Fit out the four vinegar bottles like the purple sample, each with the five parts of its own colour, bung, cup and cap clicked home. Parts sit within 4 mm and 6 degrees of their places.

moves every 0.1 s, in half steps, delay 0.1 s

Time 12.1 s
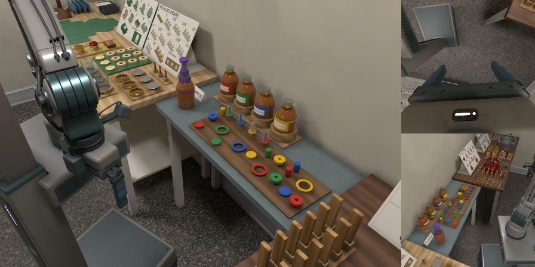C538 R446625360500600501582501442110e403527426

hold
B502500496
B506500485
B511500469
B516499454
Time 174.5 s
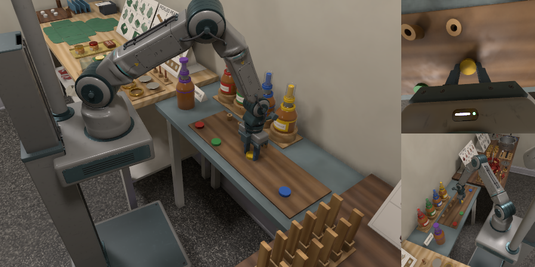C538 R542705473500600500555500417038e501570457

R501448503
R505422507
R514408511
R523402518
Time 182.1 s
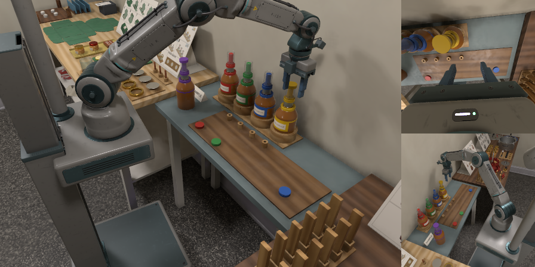C538 R574647482500600500555500417058e493559460

R484558410
R484558410
R483558412
R483558412
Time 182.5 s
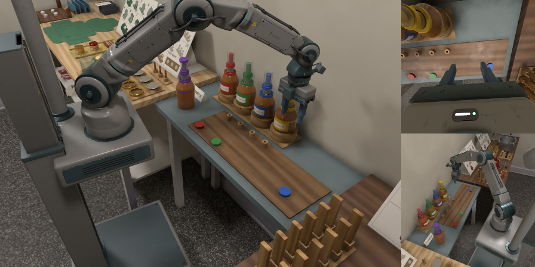C538 R571659462500600500555500417058e493560450

R483558412
R483558412
R484562414e505526449
R486568420e507532450
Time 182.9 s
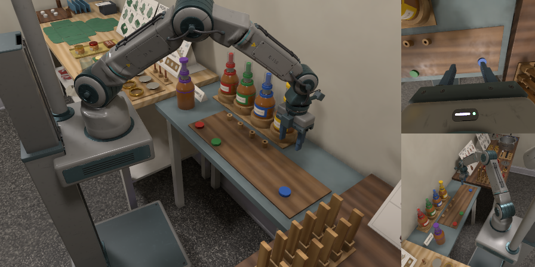C538 R567672443500600500555500417058e494564439

R485574426e511538454
R488580434
R491584449
R494578466
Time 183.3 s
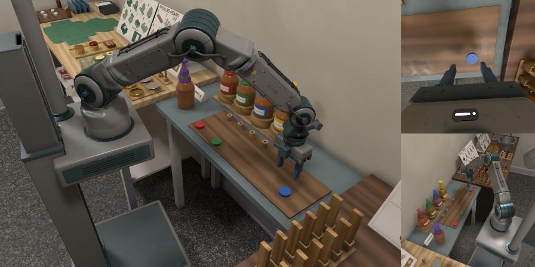C538 R564690429500600501555501417058e497574431

R497560483
R498536495
R500516500
hold
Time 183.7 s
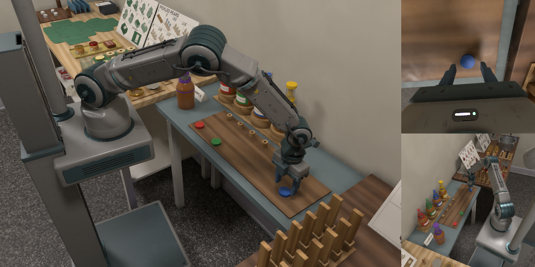C538 R564699427500600500555500417058e499579429

hold
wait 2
R501512503
R503526504
R503530504
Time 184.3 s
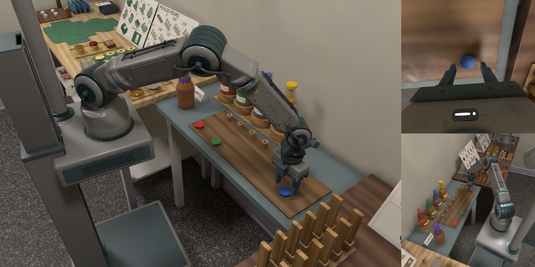C538 R564701427500600500555500417058e500581430

R502524501
R500514500
hold
hold
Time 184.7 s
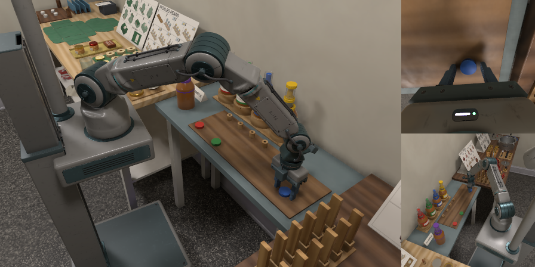C538 R564705428500600500555500417058e501584430

R500498500500500500460
R500498500500500500460
R500500500500500500460
R500500500500500500490
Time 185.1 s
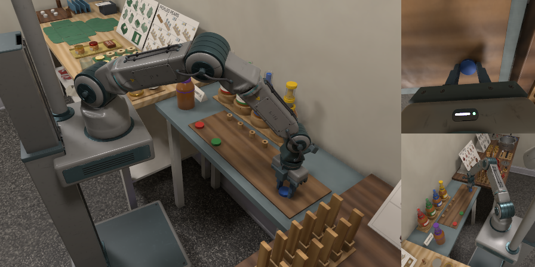C538 R564705428500600500555500417039e501584430

R500500500500500500490
R500500500500500500490
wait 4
R498472504
R499444511
R499422530
R498416555
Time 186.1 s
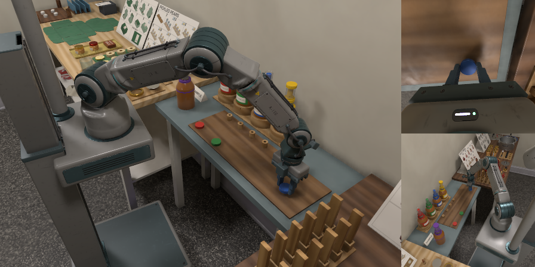C538 R564697429501600500555500417039e499576432

R499416575
R498426586
R499436593
R499442598
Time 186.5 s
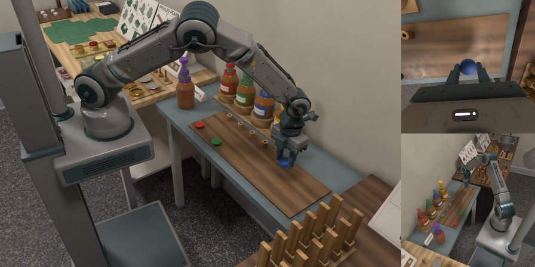C538 R564678448500600500555500417039e495565442

R498446601
R498448601e489474546
R498448601
R498446601
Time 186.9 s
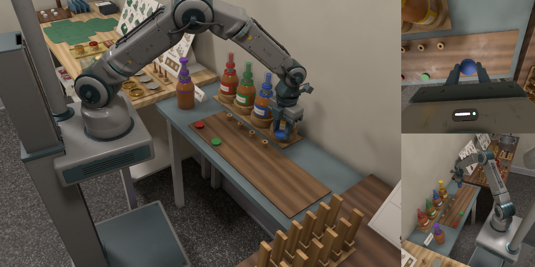C538 R563667470500600500555500417039e492558453

R498448601
R498448601
R498448601
R498448601
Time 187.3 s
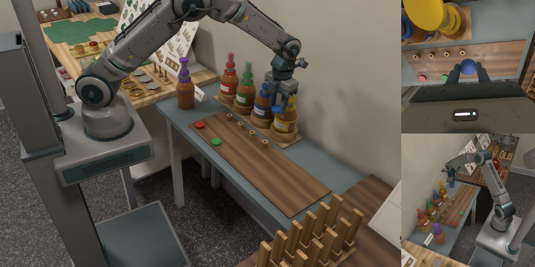C538 R563655492500600500555500417039e490555464

R499448602
R499448602
R498450601
R497454598
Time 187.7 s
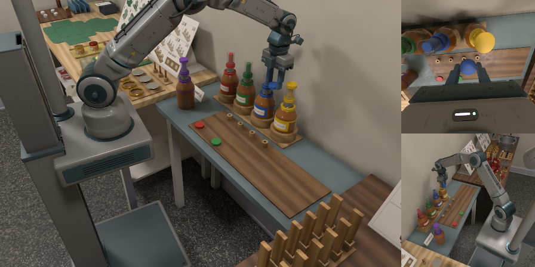C538 R563644514500600500555500417039e489555475

R498470590
R499492575
R500518545
R500530518
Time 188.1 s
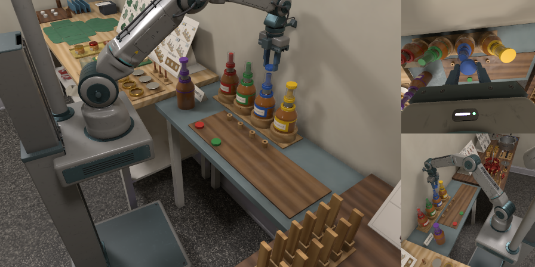C538 R562642530500600499555500417039e491559484

R500522504
hold
R500500500
hold
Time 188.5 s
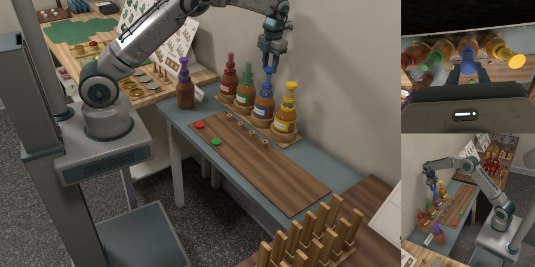C538 R562645531500600500555500417039e491560485

hold
hold
R498500499508500488500
R498502499514500480500
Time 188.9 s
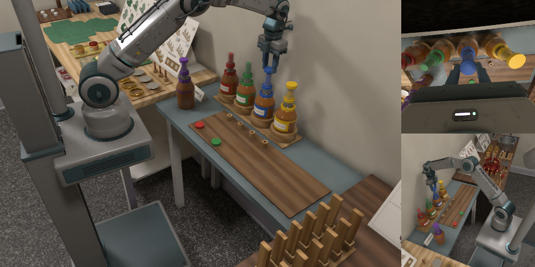C538 R563645531501600500555500417039e490558484

R497502496510500485500e484474474
R500506500
R505508503
R505504504
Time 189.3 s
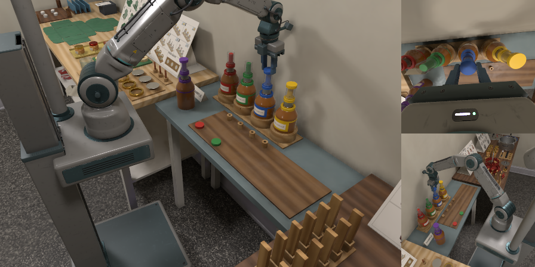C538 R562646530510599506555500417039e488556481

R502504501497500505500
R500506500495500511500
R500506500491500514500
R500504500492500512500
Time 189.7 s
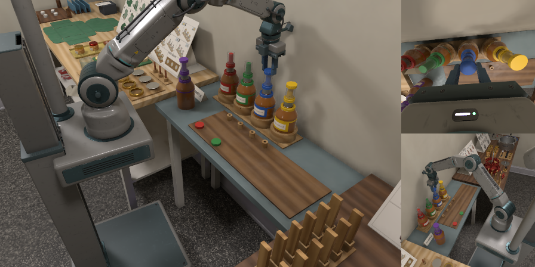C538 R563647530503600502555500417039e491559483

R500502500495500506500
hold
hold
R500510500
